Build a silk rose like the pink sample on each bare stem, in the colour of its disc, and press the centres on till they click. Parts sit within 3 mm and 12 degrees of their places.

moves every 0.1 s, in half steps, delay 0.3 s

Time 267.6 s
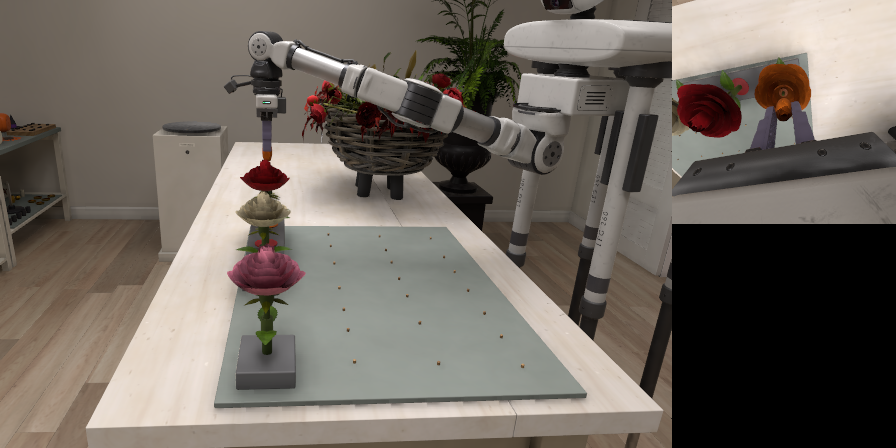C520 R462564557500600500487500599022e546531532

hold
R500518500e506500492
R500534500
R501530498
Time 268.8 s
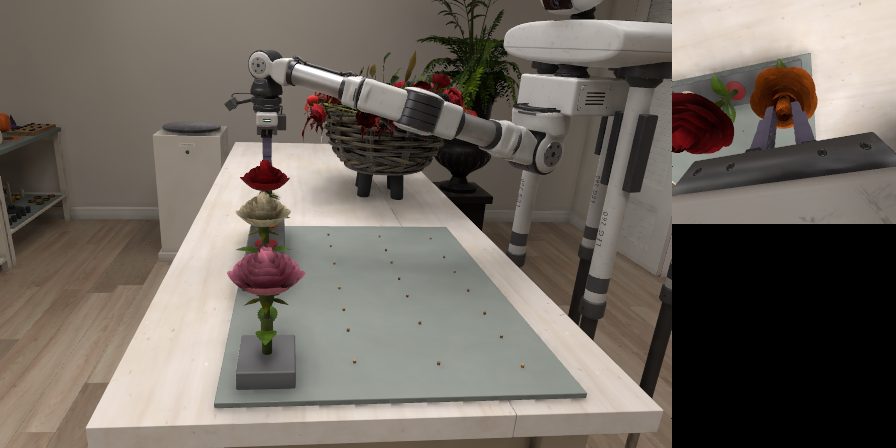C520 R462574557501600500487500599022e546534529

hold
R500500500500500500507
hold
hold
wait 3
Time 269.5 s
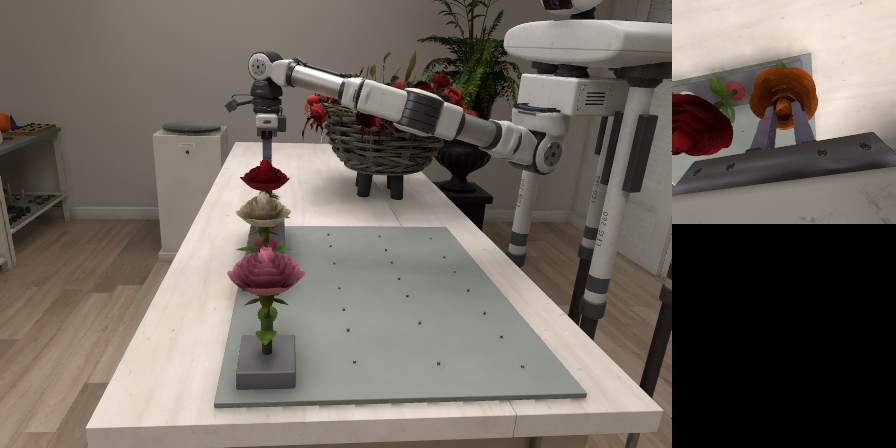C520 R462574557500600500487500599029e546534528

R500486500
R499472502
R499476502
R500490500
R500498500
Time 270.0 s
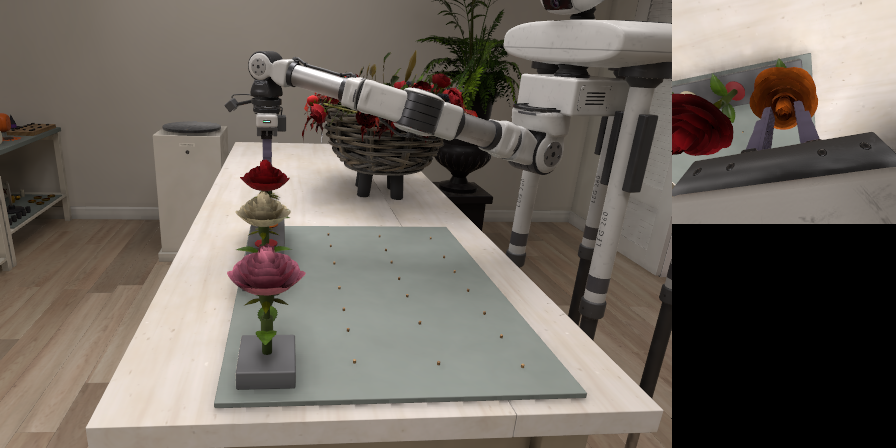C520 R462572557500600500487500599029e546533530

hold
R500500500500500500471
R500500500
hold
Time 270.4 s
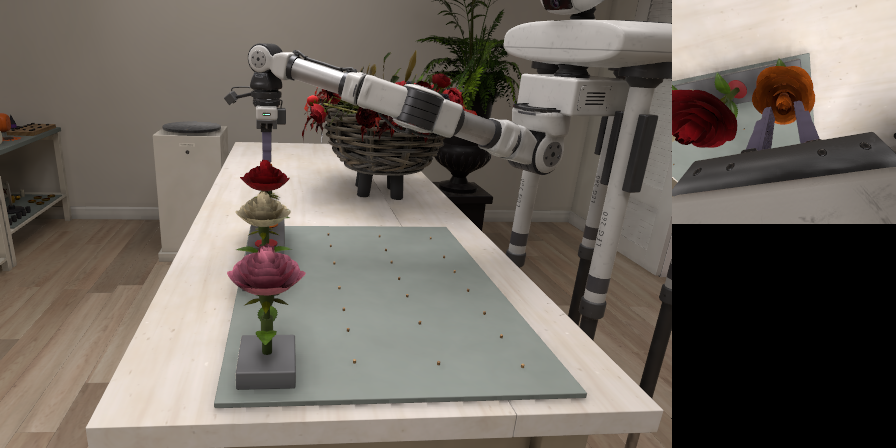C520 R462569557500600500487500599029e546533530

hold
hold
hold
hold
hold
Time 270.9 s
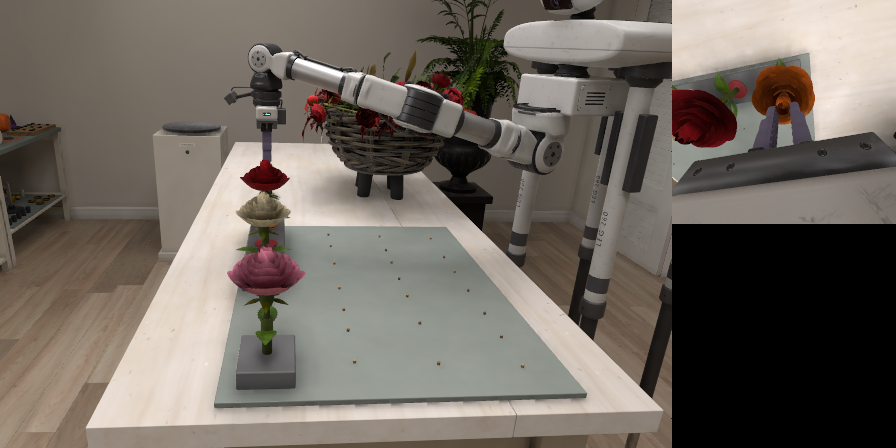C520 R462569557500600500487500599003e546533530

hold
R500506500
R500512500
R500514500
R500514500
R500520500
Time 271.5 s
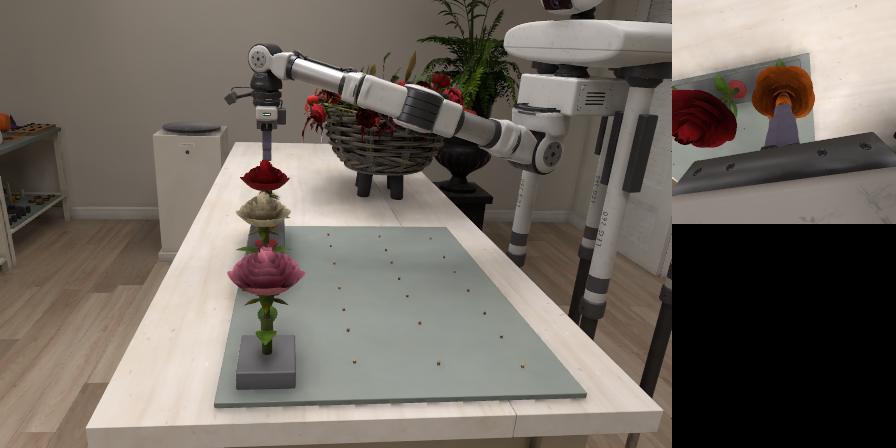C520 R462570557500600500487500599000e546533530

R498526499
R498530499
R498532499
hold
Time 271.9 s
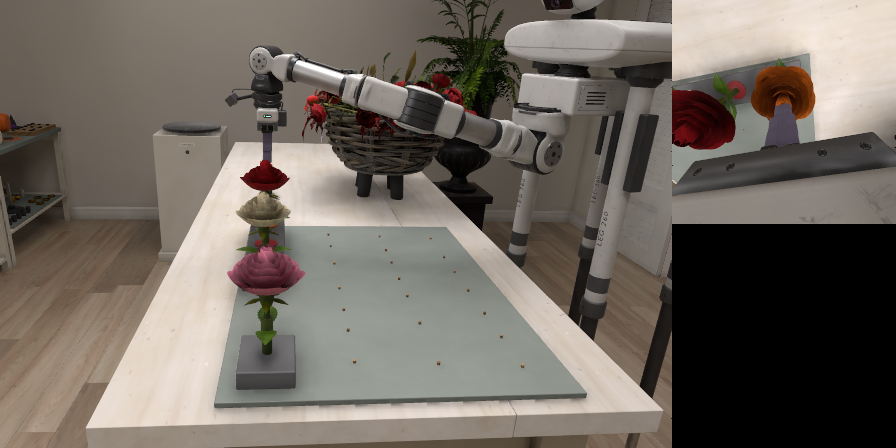C520 R462571557499600500487499599000e546534529

hold
R498522499
R498510499
R498502499
R500496500
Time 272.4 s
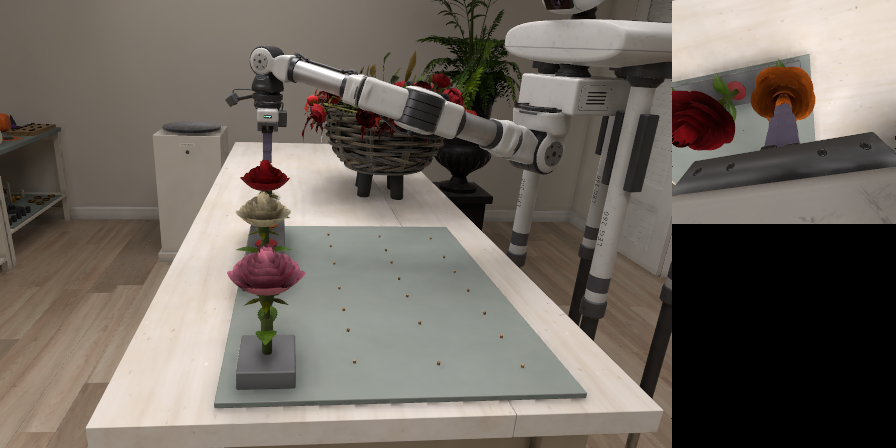C520 R462571557499600500487499599000e546534529

R500494500
R500494500500500500531
R500498500
hold
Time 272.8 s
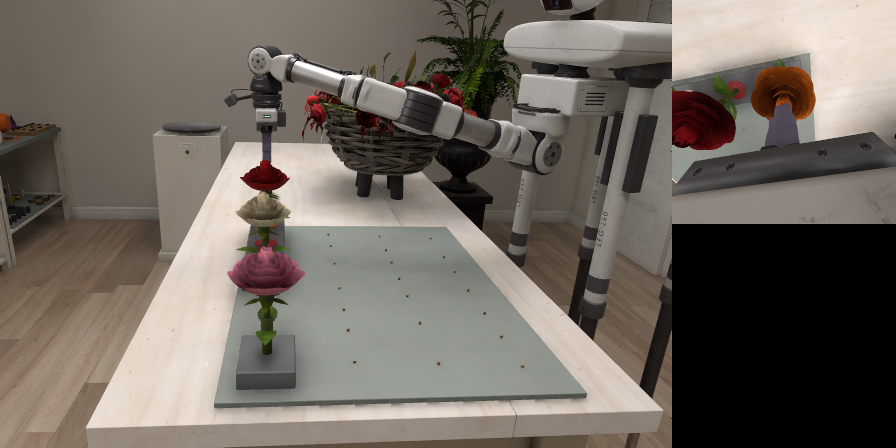C520 R462570557501600500487500599000e545534530

hold
hold
hold
hold
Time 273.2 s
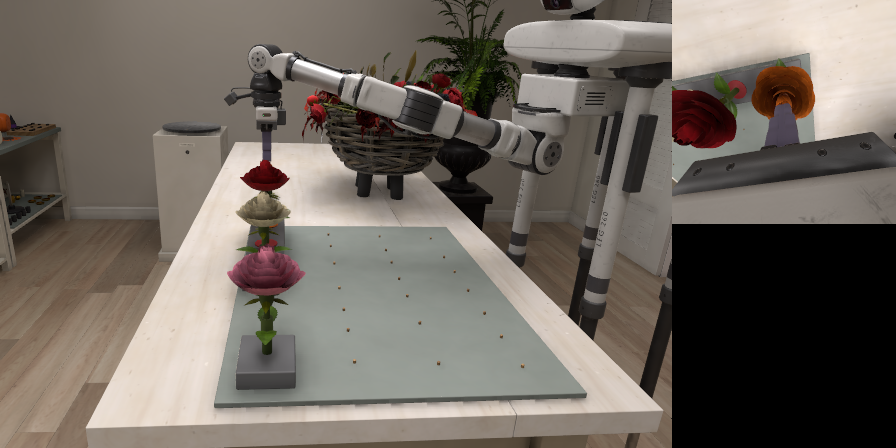C520 R462570557501600500487500599004e545533530

hold
R500502500
R500512500e504498495
R500522500
R500520500
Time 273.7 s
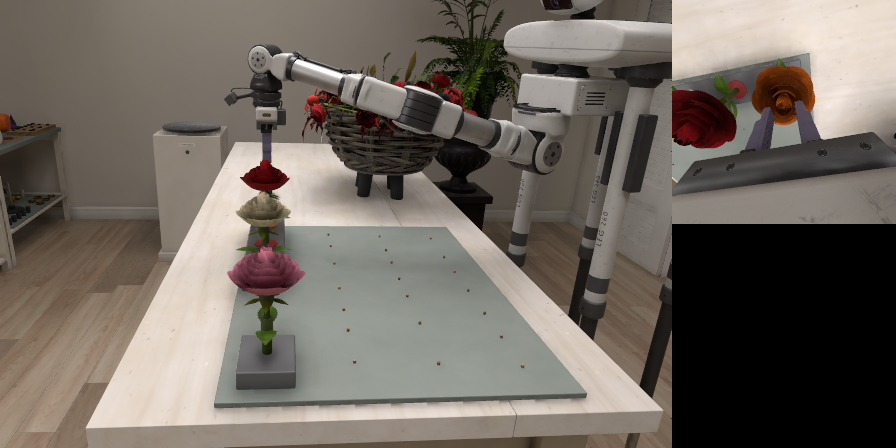C520 R462570557501600500487500599031e545534530

R500512500
hold
hold
R500500500500500500497
